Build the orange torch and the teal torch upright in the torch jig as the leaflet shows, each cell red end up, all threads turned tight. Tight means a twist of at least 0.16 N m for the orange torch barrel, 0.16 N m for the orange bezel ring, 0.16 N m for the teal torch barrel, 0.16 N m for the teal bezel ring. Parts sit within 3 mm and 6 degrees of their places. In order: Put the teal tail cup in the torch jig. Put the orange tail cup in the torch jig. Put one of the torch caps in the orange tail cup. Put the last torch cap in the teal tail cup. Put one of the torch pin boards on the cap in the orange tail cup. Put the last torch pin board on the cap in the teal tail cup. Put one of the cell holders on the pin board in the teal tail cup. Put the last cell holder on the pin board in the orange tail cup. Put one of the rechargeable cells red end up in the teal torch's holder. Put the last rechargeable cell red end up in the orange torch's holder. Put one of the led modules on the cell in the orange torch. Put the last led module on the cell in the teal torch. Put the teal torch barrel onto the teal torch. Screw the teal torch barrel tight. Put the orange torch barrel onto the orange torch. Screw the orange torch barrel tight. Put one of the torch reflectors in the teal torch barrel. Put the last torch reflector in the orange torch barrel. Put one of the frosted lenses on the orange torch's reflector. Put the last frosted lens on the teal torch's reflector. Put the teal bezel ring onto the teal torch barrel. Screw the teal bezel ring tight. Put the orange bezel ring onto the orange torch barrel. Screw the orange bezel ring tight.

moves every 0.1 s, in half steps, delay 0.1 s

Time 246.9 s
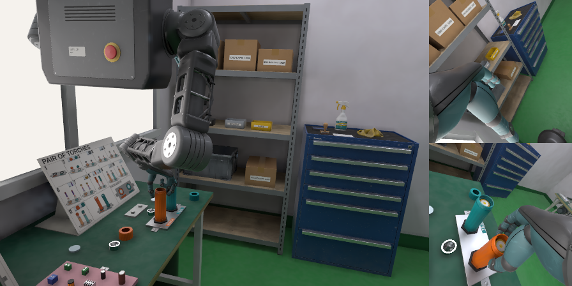C513 R454610502499600500580500560054t515510624i524579625m507579625r490541558e490543416 L446493632500600500424500436096t515512623i521394624m504394625r487393622e396502557

R502500501501400498500t500502500i500502500r500499506
R498500499500394500500r500499505e641480522
R496500501500392500500
R500500500500392500500
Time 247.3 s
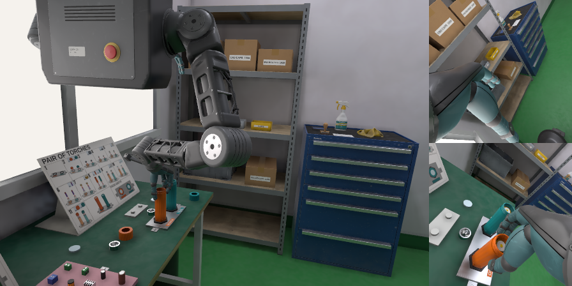C513 R454610502501600500520500598054t515512624i524581625m506581625r490540565e517540420 L446493632500600500424500435096t515512623i521394624m504394625r487393622e396502557

R498498499499392502500e631462573
R498498499499392502500
R502498501499396502500
R501500498499402502500
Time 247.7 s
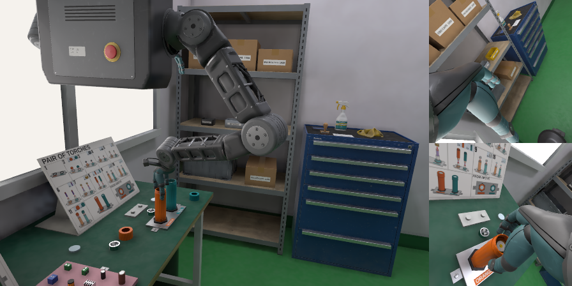C513 R454610502501600500447500585054t515512624i524581625m506581625r490540566e541532437 L446493632500600500424500435096t515512623i521394624m504394625r487393622e396502557

R498500499499408502500
R500500500499414502500
R500498500498416501500
R500498500498418499500
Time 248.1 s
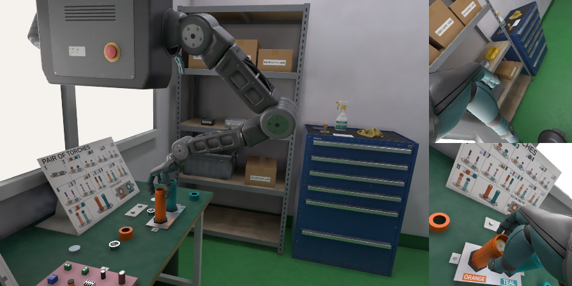C513 R454610501500600501410500544054t515512624i524581625m506581625r490540566e550526454 L446493632500600500424500435096t515512623i521394624m504394625r487393622e396502557

R499500502498418499500e507452642
R500500500498414501500
R504500501498408499500e474456634
R502500501498402499500
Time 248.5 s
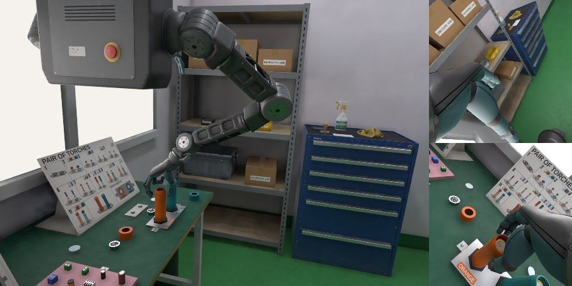C513 R454610501500600501402501478054t515512624i524581625m506581625r490540566e550515488 L446493632500600500424500435096t515512623i521394624m504394625r487393622e396502557

R499500498498396499500
R498498499498392499500
R500498500498390499500
R501500498498390499500
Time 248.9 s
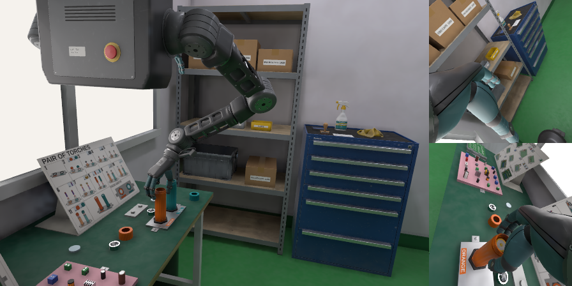C513 R454610501500600501443500418054t515512624i524581625m506581625r490540566e538513505 L446493632500600500424500436096t515512623i521394624m504394625r487393622e396502557

R501500498498392499500e410498572
R500498500499392498500
R501498502501390498500e411502549
R502500501501390498500e429530515
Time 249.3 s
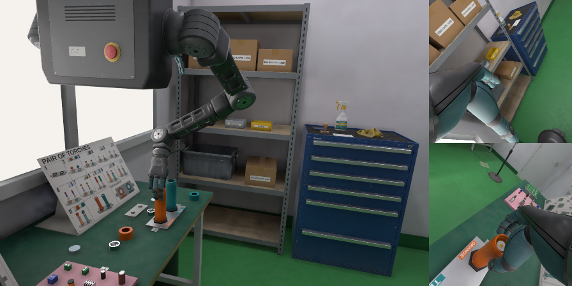C513 R455610501499600500516500401054t515512624i524581625m506581625r490540566e521513518 L446493632500600500424500436096t515512623i521394624m504394625r487393622e396502557

R500500500501392498500e446554486
R498500499501408498500e459546484
R498498501501446498500
hold
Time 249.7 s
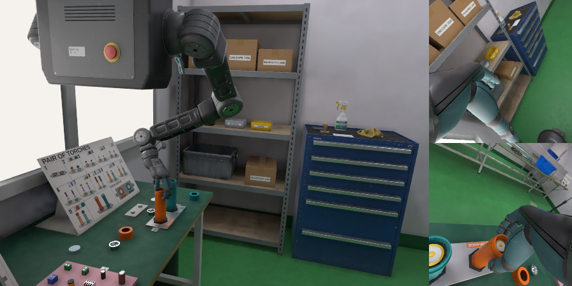C513 R455610501499600500568500427054t515512624i524581625m506581625r490540566e514520516 L446493632500600500424500436096t515512623i521394624m504394625r487393622e396502557

hold
hold
Rt500505500i500495500m500495500
hold
R500500500500502500500t500505500i500495500
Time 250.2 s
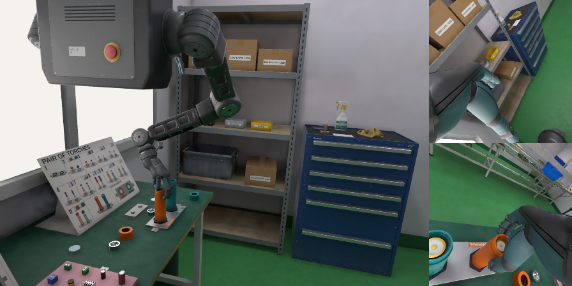C513 R455610501500600500570500429052t515513624i524580625m506580625r490540566e512520516 L446493632500600500424500436096t515512623i521394624m504394625r487393622e396502557

Rt500504500i500495500m500496500
R500500500500502500500t500504500i500495500m500496500
R500500500500502500500t500499500i500495500m500496500
Ri500495500m500496500
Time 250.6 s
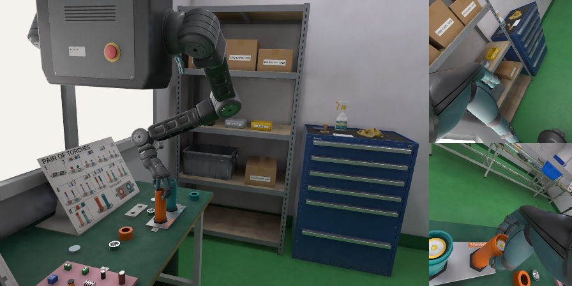C513 R455610501500600500570500428040t515518625i524572626m506573625r490540566e513520516 L446493632500600500424500436096t515512623i521394624m504394625r487393622e396502557

R501500498500502500500i500494500m500495500
R500500500500502500500i500499500
R500500500500506500500t500508499i499497499m500498499
R500502500500522500500t502523496i498492498m500494498r500501498
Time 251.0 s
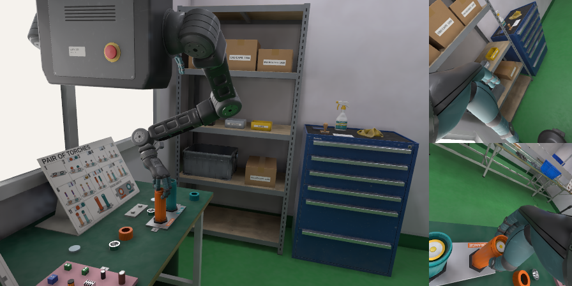C513 R455610501500600500569500427039t515515625i524569626m506570625r490540566e513521516 L446493632500600500424500436096t515512623i521394624m504394625r487393622e396502557

R500502500500542500500t503534491i498485496m499488495r500500497
R500500500500568500500t503531492m499486495r500500497
R499500498500588500500t503531491i498483495r500500497
R499500498499598502500r500500497
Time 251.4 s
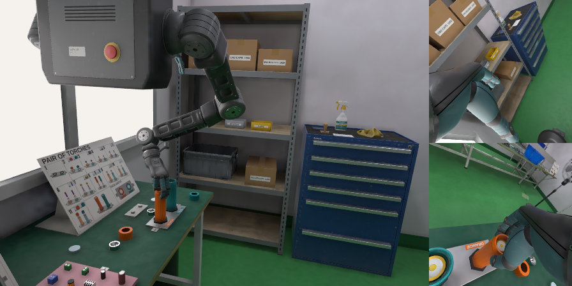C513 R455610501500600500546500411035t514520624i524569626m506570625r490540563e518522512 L446493632500600500424500436096t515512623i521394624m504394625r487393622e396502557

R498500499499600502500t504534489i497482494m500484494
R498500499500602500500r500501497
R498500499500602500500e570500431
R498500499501602502500r500501497
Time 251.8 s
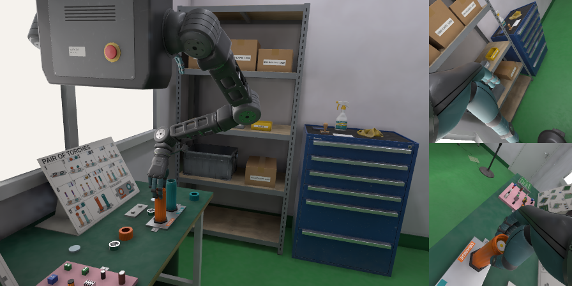C513 R454610501501600500476500403035t514520624i524569625m506570625r490541560e532524500 L446493632500600500424500436096t515512623i521394624m504394625r487393622e396502557

R499500502501600502500
R499502502499600502500
R499502502500600500500t505533489r500501499
R499500502502602501500
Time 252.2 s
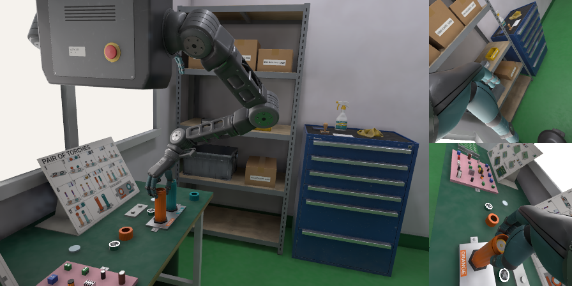C513 R454610501500600499418500443035t514520624i524569625m506570625r490542557e545524484 L446493632500600500424500436096t515512623i521394624m504394625r487393622e396502557

R499500502502600501500
R500502500502598501500
R498502499502594501500
R498500499502590501500
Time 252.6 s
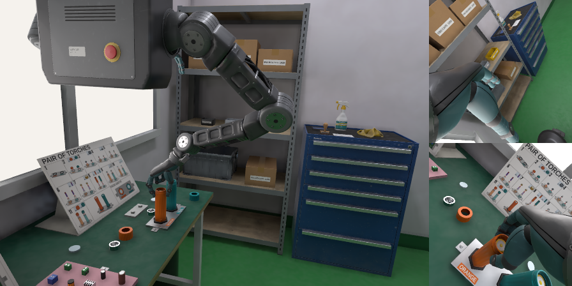C513 R454610501500600499402500519035t515520624i524569625m506570625r490543556e550526459 L446493632500600500424500436096t515512623i521394624m504394625r487393622e396502557

R498500501502588501500
R499500502502590501500
R499500502502594499500
R501502502501588498500
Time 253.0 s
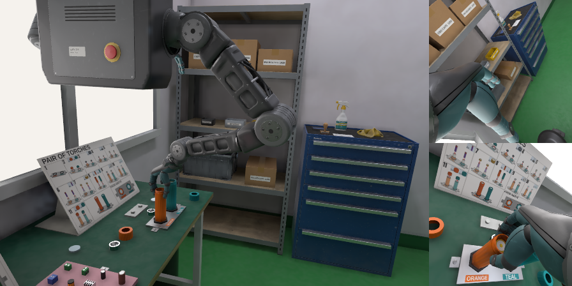C513 R454610502499600499432500574035t515520624i524569625m506570625r490543556e539532433 L446493632500600500424500436096t515512623i521394624m504394625r487393622e396502557

R502502501501568498500
R504500501501552496500
R502500501501544496500
R498502499501542498500
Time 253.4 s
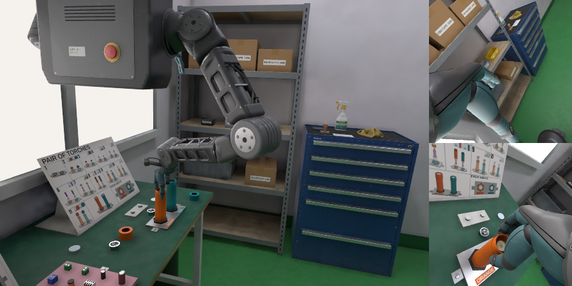C513 R454610502499600499469500595035t515520624i524569625m506570625r490543556e527535421 L446493632500600500424500436096t515512623i521394624m504394625r487393622e396502557

R500502500501542498500
R502500501501542498500
R502500501500542500500e437504471
R500502500500542500500
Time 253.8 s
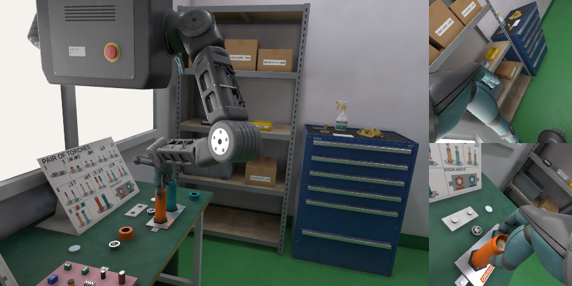C513 R454610502500600500499500600035t515520624i524569625m506570625r490543556e514536412 L446493632500600500424500436096t515512623i521394624m504394625r487393622e396502557

R502502501501542498500
R500500500501538498500
R500500500500528500500
R502502499500520500500
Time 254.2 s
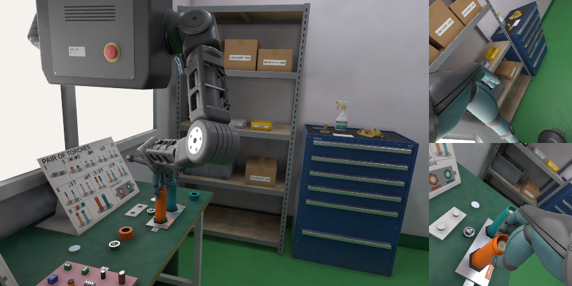C513 R454610502500600500529500596034t511520624i524568625m507570625r490543556e499537407 L446493632500600500424500436096t515512623i521394624m504394625r487393622e396502557

R502502499500516500500
R500500500500496500500t510534490m499483493
hold
hold
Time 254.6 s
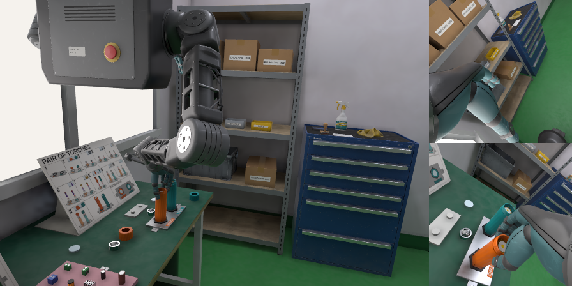C513 R454610502500600500532500595034t512520624i524568625m507570625r490543556e498537407 L446493632500600500424500435096t515512623i521394624m504394625r487393622e396502557

hold
Rt510534489
Rt506523495i498489497m499489496
Rt501506499i500497499m500497499
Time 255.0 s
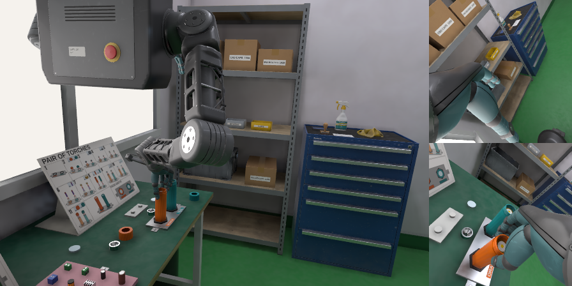C513 R454610502499600500531500595036t512519624i524568625m506570625r490543556e498537407 L446493632500600500424500436096t515512623i521394624m504394625r487393622e396502557

Rt500499500i500502500m500501500
Rt500497500i500504500m500504500
Rt501495500i500507500m500507500r500500501
Rt502490500i499514500m500513500r500499505
Rt502494500i500511500m500508500
